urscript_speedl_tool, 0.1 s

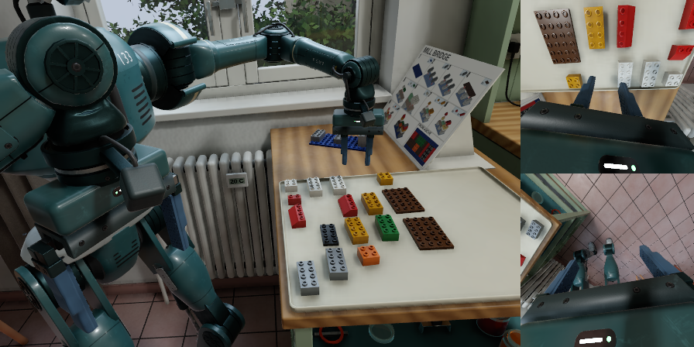R -148 239 253, 0 100 0, -53 0 -85, 110. L 201 373 733, 0 100 0, -96 0 26, 42. Base. Camera 1315, -4 47 88, 100 9 0

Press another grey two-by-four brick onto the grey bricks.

speedl(in_tool([0.000, 0.000, 0.000, 0.00, 0.00, 0.00]), a=5) # right
rq_move(0) # right
speedl(in_tool([0.224, 0.025, -0.003, 0.00, -0.03, -0.25]), a=5) # left
rq_move(157) # left
set_base([0.000, 0.000, 0.00])
